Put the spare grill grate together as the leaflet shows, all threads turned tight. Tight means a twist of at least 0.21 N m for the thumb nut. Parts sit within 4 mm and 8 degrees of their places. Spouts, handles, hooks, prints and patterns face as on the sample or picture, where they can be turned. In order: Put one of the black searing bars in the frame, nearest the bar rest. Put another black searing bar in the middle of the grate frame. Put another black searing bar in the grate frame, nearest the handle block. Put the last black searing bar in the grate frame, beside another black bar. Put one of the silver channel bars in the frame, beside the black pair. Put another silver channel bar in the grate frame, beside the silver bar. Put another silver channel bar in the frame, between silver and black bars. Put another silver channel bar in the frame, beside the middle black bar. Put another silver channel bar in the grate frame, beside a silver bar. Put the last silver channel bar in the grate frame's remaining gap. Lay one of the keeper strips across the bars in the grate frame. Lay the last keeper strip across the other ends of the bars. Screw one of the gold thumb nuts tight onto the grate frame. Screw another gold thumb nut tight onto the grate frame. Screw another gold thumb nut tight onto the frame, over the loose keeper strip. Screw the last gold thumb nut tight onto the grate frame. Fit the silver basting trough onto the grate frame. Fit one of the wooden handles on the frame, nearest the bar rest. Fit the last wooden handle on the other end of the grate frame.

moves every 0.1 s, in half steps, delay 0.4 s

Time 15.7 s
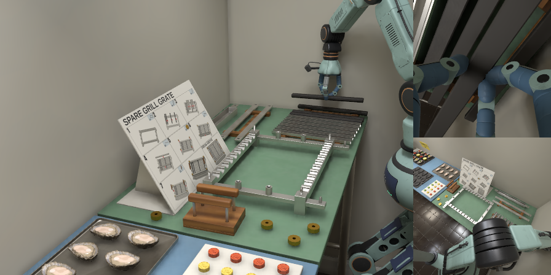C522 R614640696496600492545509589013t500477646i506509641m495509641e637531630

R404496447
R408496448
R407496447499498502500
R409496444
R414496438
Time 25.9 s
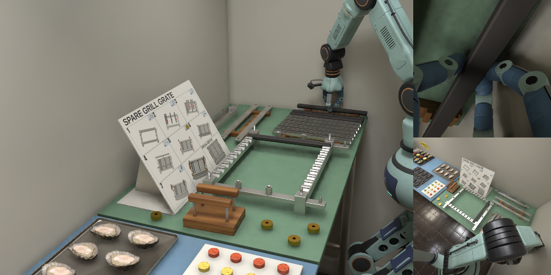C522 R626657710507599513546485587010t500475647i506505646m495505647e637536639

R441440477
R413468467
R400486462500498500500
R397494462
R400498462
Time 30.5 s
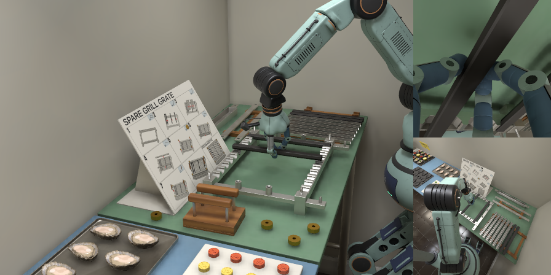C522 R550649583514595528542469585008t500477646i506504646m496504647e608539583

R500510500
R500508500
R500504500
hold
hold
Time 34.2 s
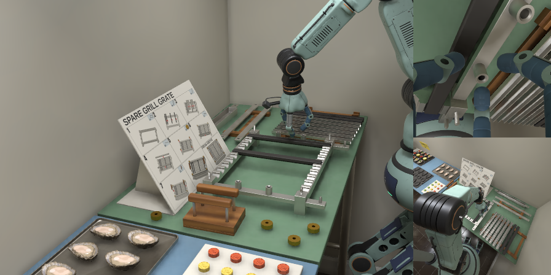C522 R574644620510597520544478587034t500474645i521512645m478512645e632525598

R558500594493500505500m499500500
R559500595493500502500
R559500595493500502500
R559500592493500505500
R559500592493500505500
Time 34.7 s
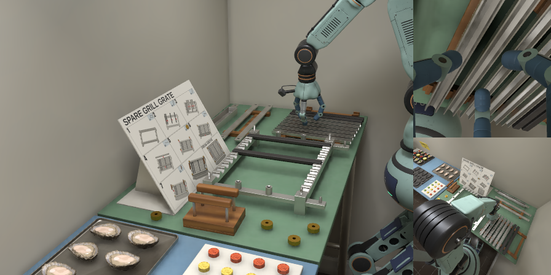C522 R589644645506599511546487588045t500469647i526515647m474516647e638523603

R557500591493500502500
R558502594492500504500
R556502590492500504500
R550508577495500503500
R542516565496500502500
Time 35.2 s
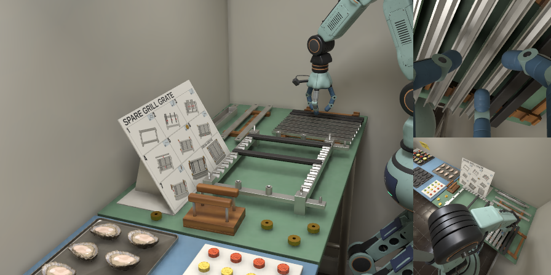C522 R605644671502600504546496589045t500469647i526515647m473515647e638525614

R527522543
R514524521500500500500
R503516505
R500506500
hold
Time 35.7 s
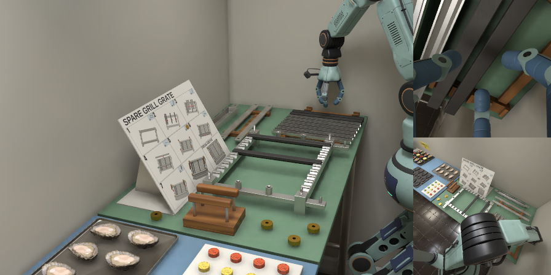C522 R618646692499600497546504589045t500469647i526515647m473515647e638530630

hold
R499512502t500503499i497498499m503499499
R497524503t500507498i492495497m508496497
R496528502500502500500t500502499i497498499m502499499
R497526500t500505499i494496498m506496498
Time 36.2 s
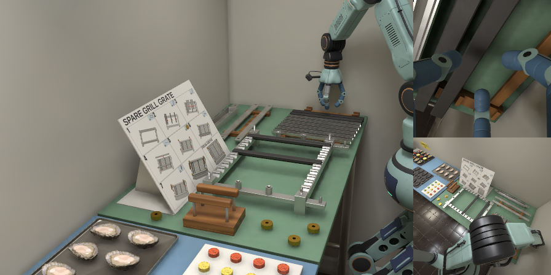C522 R619649693498600497546503589045t500469647i526515647m473515647e638531631

R499520502t500498501i503502502m498501502
R502514501
R502510504
R503504505
R504502508
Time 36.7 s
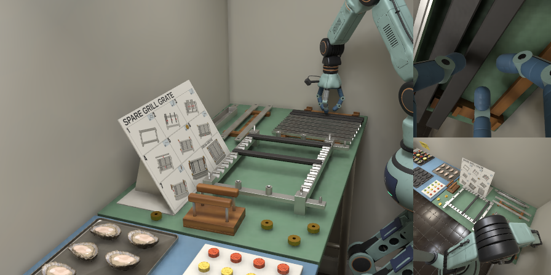C522 R618655694499600497547503588032t500475645i520511645m479512645e636534635

R505502509
R505502509t500502500
R504504508t500504500
hold
R502504504t500506499
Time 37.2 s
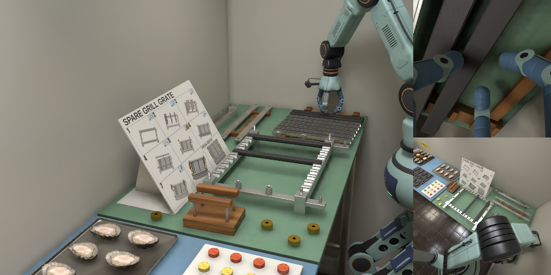C522 R619657695498600497547504588041t500469647i524514647m476514647e636535637

hold
Rt500507499
Rt500506499
Rt500506498
hold
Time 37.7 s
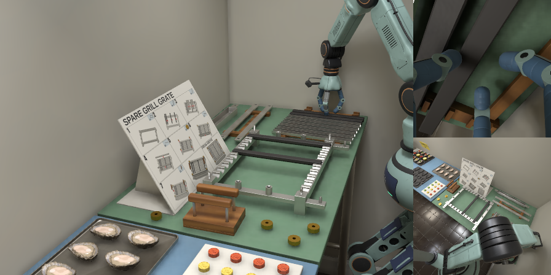C522 R620656696498600497547504588041t500469647i524514647m476514647e637535637

hold
R498504499
R497504495
R497506495
R500510497
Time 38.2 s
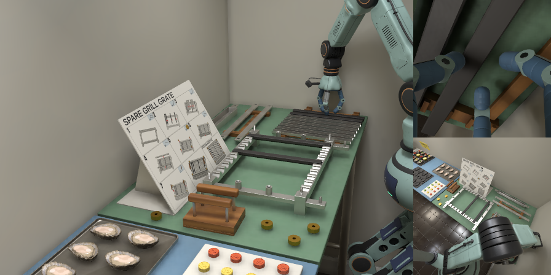C522 R620657696498600497547504588039t500472646i524514647m476514647e637535637

R500512500t500501500
R500514500t500499501
hold
Rt500500501
hold
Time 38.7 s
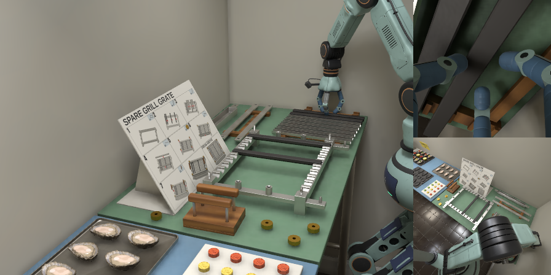C522 R619657695498600497547504588037t500476645i524514647m476514647e636535637

Rt500501500
Ri495497500m504497500
hold
Ri495497500m505497500
Ri495497500m505498500
Ri495497500m505498500
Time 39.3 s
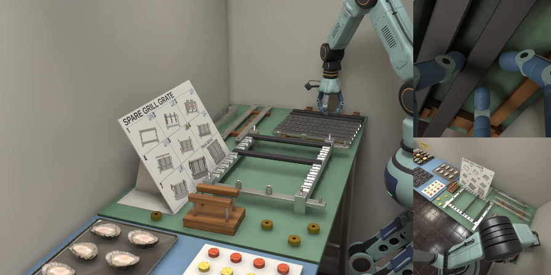C522 R619659695498600497547503588039t500472647i524514647m476514647e636536638

Ri495497500m505497500
Ri495497500m505497500
Ri495497500m505497500
Ri499499499m505497499
Rm505496499
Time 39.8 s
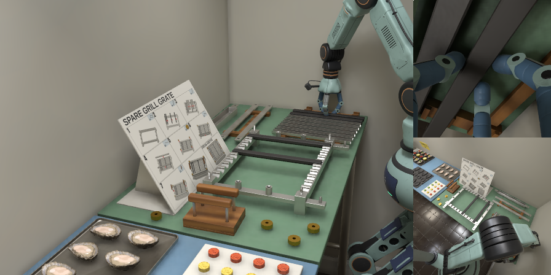C522 R619659695498600497547503588027t500472647i516509647m484510647e636536638

Rm505496499
Rm505496500
Rm505496499
Rm506495499
Rt500507498i494496497m508494495
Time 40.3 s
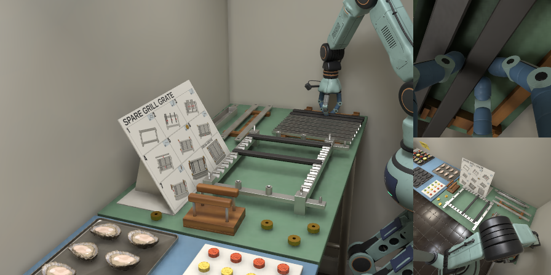C522 R619659695498600497547503588021t500472647i513508647m489507647e636536638

Rt500516494i483490490m518488487
Rt500524489i475485482m526482477
Rt500525488i478485483m523482478
R500498500t500526488m523482479
R500486500
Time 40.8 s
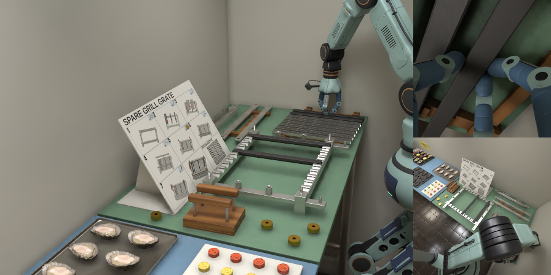C522 R619659695499600497547503588014t500473647i509507645m496506646e636536638

R500474500m522481480
R500460500t500525488
R498446499i478486482
R494428492
R485422477
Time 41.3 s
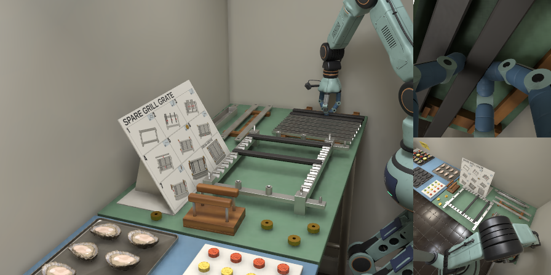C522 R619657695499600497547503588012t500474646i507506644m497506645e636535636

R469442446
R454466421500498500500
R447486407m521480480
R444494405
R444498405
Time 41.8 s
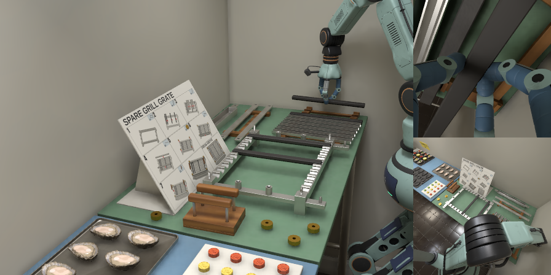C522 R616641689499600497547503588012t500474646i507506644m497506646e639528624

R445498406
R447496407497498500500
R445496406
R445496406m520480481
R445496406
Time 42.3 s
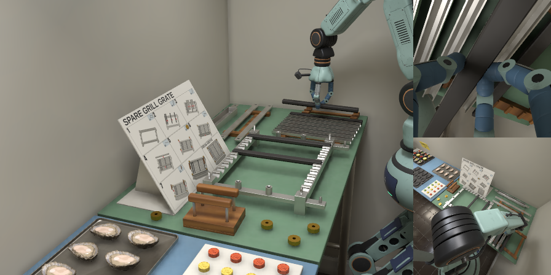C522 R601640664499600498546502589012t500474647i507506644m496506646e640523609

R444498405
R445498406499498502500
R445496406
R444496408
R444498408
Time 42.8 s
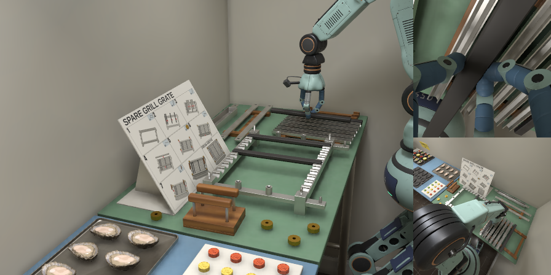C522 R586640638499600498545502589012t500474647i507506644m496506646e641522601

R442498403
R444498405497498500500t500526487m519479481
R444496408
R442496406
R442498406
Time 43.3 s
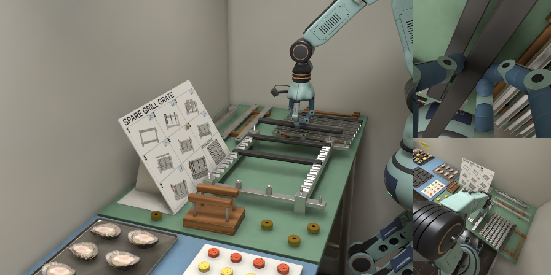C522 R572640612499600498545502589012t500474647i507506644m496506646e637522597

R445498406499498502500t500525488m525482477
R445498406
R445498406
R444496408
R444496408
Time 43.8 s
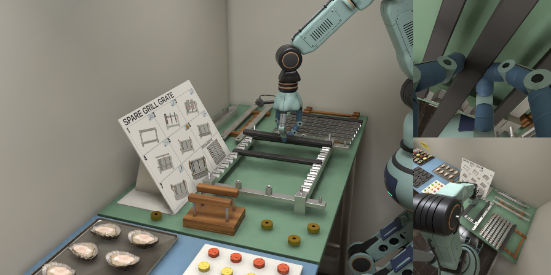C522 R557640586499600498543502590012t500474647i507506644m496506646e627526593

R445498409499498502500
R447500410
R450502415
R459512427
R467524445
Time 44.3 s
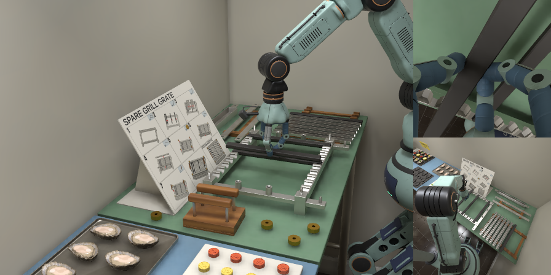C522 R542640560499600498543502590012t500474646i507506644m497506646e614534583

R480530468
R493526486
R500514497
hold
hold
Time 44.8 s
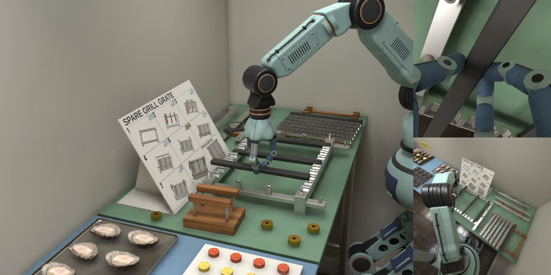C522 R532645543499600498542503591012t500474646i507506644m497506646e604544574

hold
R501500498494500501500
R501506498493500499500
R501508498493502499500
R501508498494502498500
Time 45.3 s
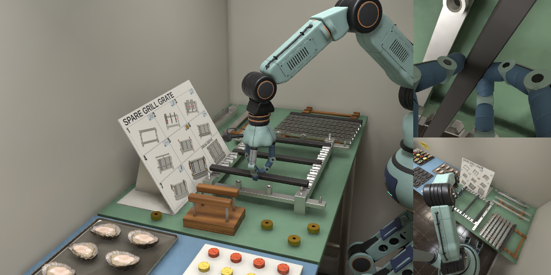C522 R532648542499600497542503591012t500474646i507506644m497506646e603545574

R501510498496500499500
R500510500
R500510500
R502508501
R502504501
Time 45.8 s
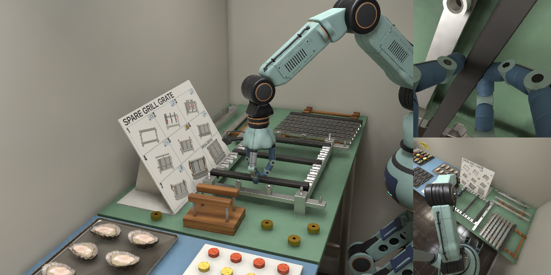C522 R532651542500600492543507590012t500474646i507506644m497506646e602546575

hold
hold
R500496500m523481478
hold
hold
hold
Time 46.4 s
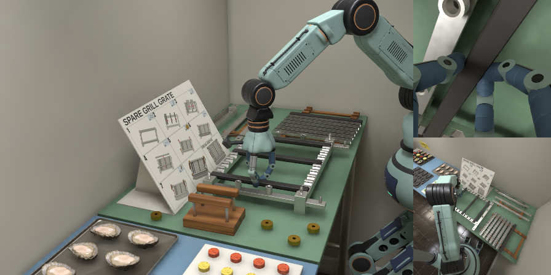C522 R532653542500600492543508590012t500474646i507506644m497506646e601546575

R500502500t500515494i486491491m515488488
Rt500503499i497498498m503498498
R502496501t500498500i501501500m499501500
R501490498t500497500i504502500m496502500
R501482498t500493500i511505501m490505500
R502476501t500489499i517508501m478509500
R507468514t500495500i515507502
R517462530t500502500m487505501
R533470558t500507500
R548486580503500500500t500505500m499500500
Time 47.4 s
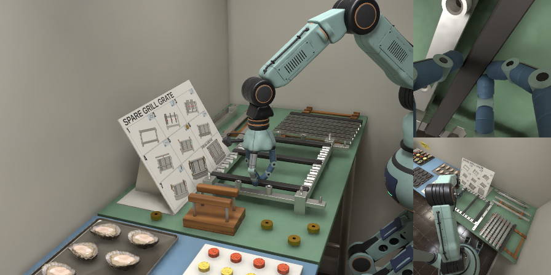C522 R532650542500600491543508590027t500467647i514510645m490510646e603545575

R555496591
R556498592
R556498595
R555500594503502500500
R555500594
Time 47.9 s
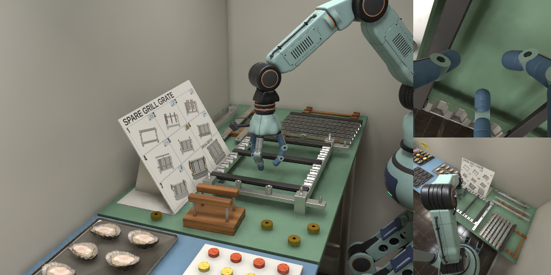C522 R540644556499600492543507590046t500469647i526515646m473516647e613535583

R555500591
R555500594
R555500594
R555498594
R555498594503502500500
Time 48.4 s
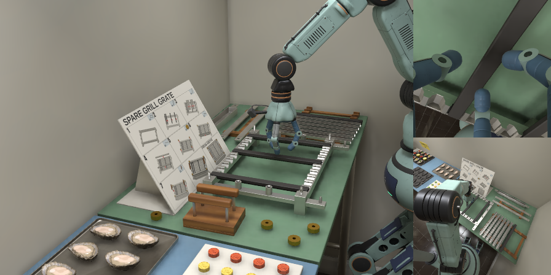C522 R555643582499600493544507590045t500469647i526515646m474516646e625527593

R555500591
R555500594
R553500593
R555500594
R552500591504502498500
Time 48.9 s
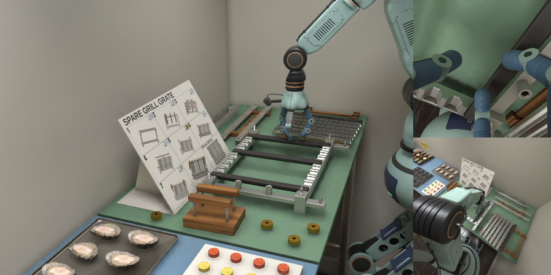C522 R570643608498600493545507589045t500469647i526515646m474516646e635523598

R553500593
R555500594503500500500
R555500594
R553500593
R555502594
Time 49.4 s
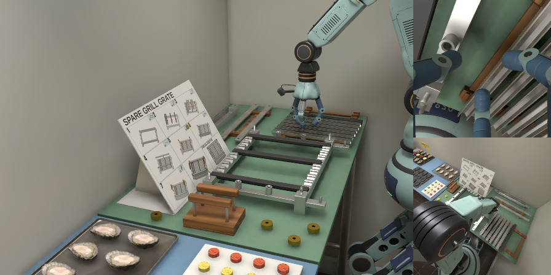C522 R585643633499600494545506589045t500469647i526515646m474516646e639522602

R553502593504502498500
R553500593
R552500594
R550504590
R543512577503500500500
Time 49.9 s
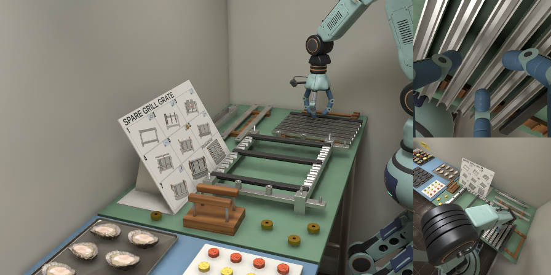C522 R600643659498600495545505589045t500469647i526515646m474516646e639524610

R535518562
R522524539
R510526519
R502516507
R502506501
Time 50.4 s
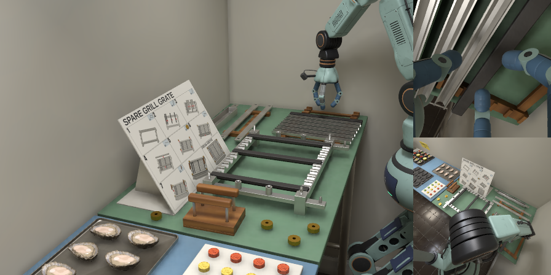C522 R613645682498600496546504589045t500469647i526515646m474516646e638528623

hold
R500500500
R497502500
R497512500t500505499i495497499m505497499
R497524500500502500500t500503500i498499500m502498500
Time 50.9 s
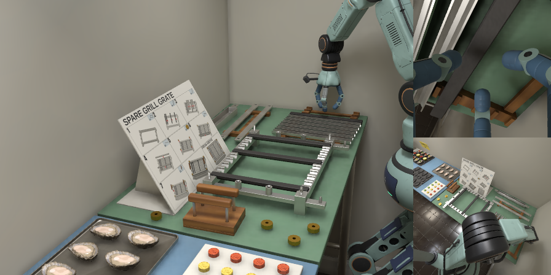C522 R615649686498600497546503589045t500469647i526515646m474516646e637529627

R496530502t500505498i494496498m506496498
R496530502t500499500i501500500m499500500
R499522502t500499501i501500501m499501501
R502514501
R502510504i501501501
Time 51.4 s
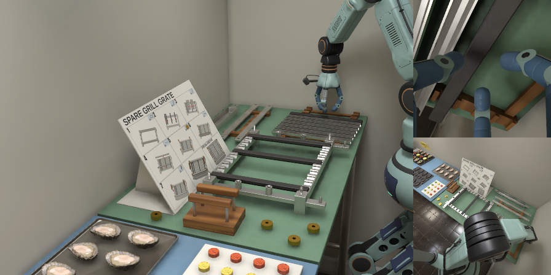C522 R615653686498600497547503588039t500472646i524514646m476514646e636531629

R502510504
R502510504
R502510504t500501499
hold
Rt500502499
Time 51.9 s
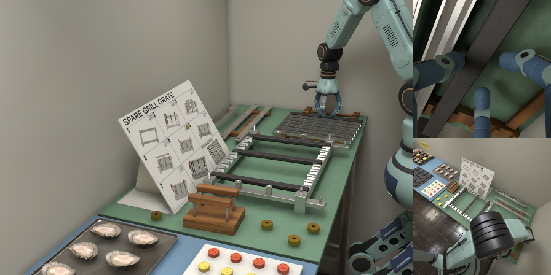C522 R615657687498600497547503588041t500471647i524514647m476514647e635533632

hold
Rt500503500
Rt500501500i495497500m505497500
Rt500499500
Ri495497500m505497500
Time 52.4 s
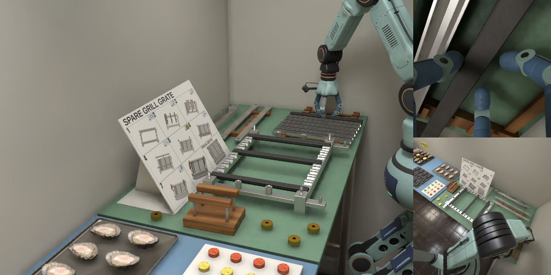C522 R615659688498600497547503588041t500471647i524514647m476514647e635533633

Ri495497500m505497500
Ri495497500m505497500
Ri495497500m505497500
Ri495497500m505497500
Ri495497500m505497500
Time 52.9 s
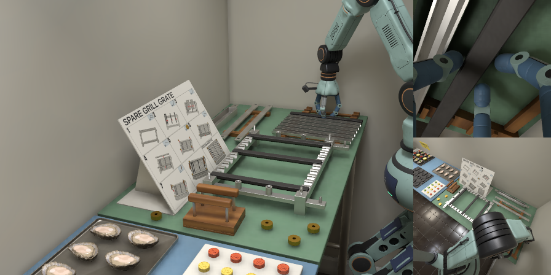C522 R615659688498600497547503588033t500470647i519511647m481511647e635533633

Ri495497500m505497500
Ri495497500m505497500
Ri499499499m506496499
Rm506496499
Rt500502500i497498499m502498499
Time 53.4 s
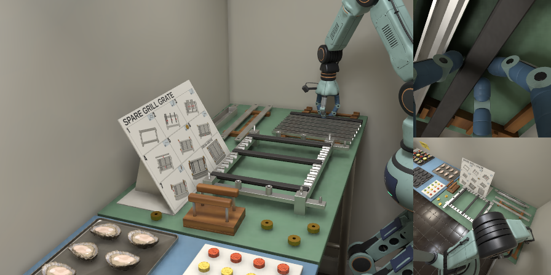C522 R615659688498600497547503588022t500470647i512507647m488507647e634533633

Rt500511497i486492493m512492492
Rt500520492i477486484m521487482
Rt500525488i474484478m527483476
Rt500524489
Ri475484479m526484478
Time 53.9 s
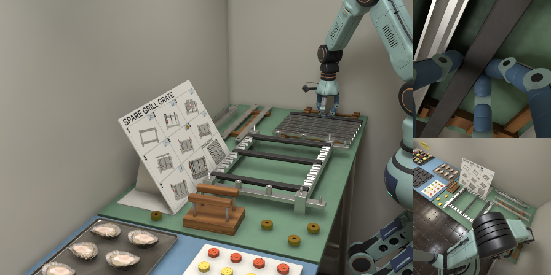C522 R615659688498600497547503588015t500471647i507505646m494505647e634533633

hold
R500488500
R500474500
R500460500
R500448497
R496432492
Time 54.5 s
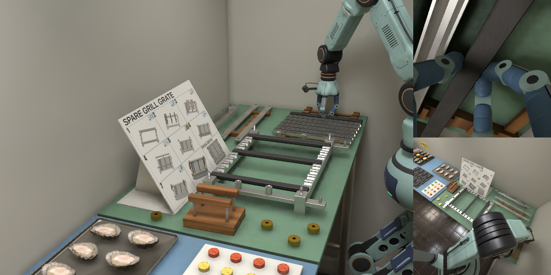C522 R615659688498600497547503588011t500472646i505504645m495504645e635533633

R488424480
R471442453
R456464425
R447482413
R447492410500498500500
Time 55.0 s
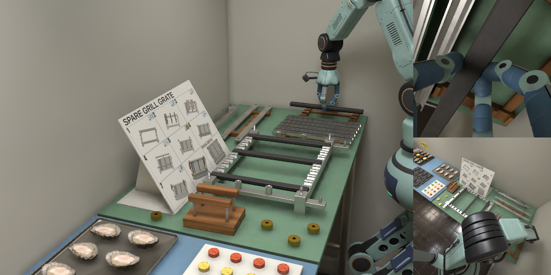C522 R614644685498600497547503588011t500472646i505504645m495504646e638528623

R448498411
R447498407497498500500
R445498409
R445496409
R447496410
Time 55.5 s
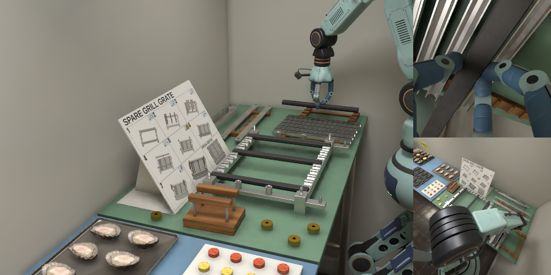C522 R600640663499600498546502589011t500472646i505504645m495504645e640523608

R447496410499498502500
R445498409
R445498409
R446496412
R446496412
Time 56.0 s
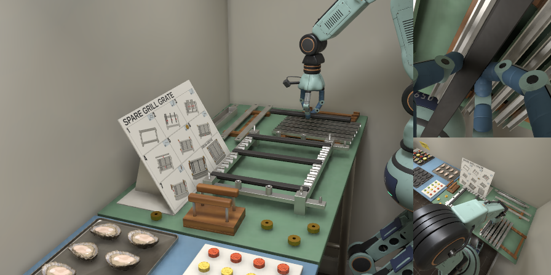C522 R586640638499600498545502589011t500472646i505504645m495504645e641522601

R445496409497498500500
R444498408
R447498410
R445498409499498502500
R444496408
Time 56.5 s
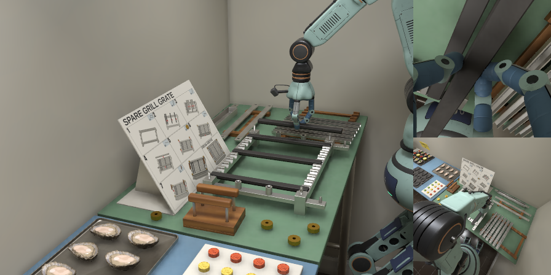C522 R572640612499600498544502590011t500472646i505504645m495504645e637522597

R445496409
R445496409
R446498412
R447498410499498502500
R445498409
